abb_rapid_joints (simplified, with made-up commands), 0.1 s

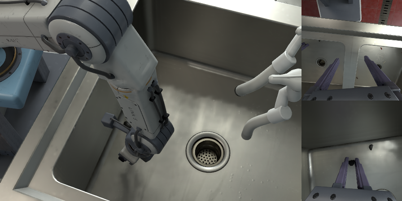R joints 16 56 116 7 30 3, 553 -250 590, -34 16 -93, 43 90 0, 20. L joints -12 9 124 0 46 12, 598 119 847, 0 0 -100, 0 100 0, 80. Torso joints 546. Camera 723 -608 1531, -13 47 -87, 98 17 -5
T_ROB_R: MoveAbsJ [16.2,56.3,115.8,6.7,29.6,2.6], v10, fine, tool0;
T_ROB_R: g_MoveTo 19.7;
T_ROB_L: MoveAbsJ [-11.7,9.3,124.2,0.1,46.4,11.6], v10, fine, tool0;
T_ROB_L: g_MoveTo 80.0;
Set_torso [546.4];

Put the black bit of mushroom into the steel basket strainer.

T_ROB_R: MoveAbsJ [9.6,54.1,112.5,7.2,23.6,7.1], v300, fine, tool0;
T_ROB_R: g_MoveTo 18.8;
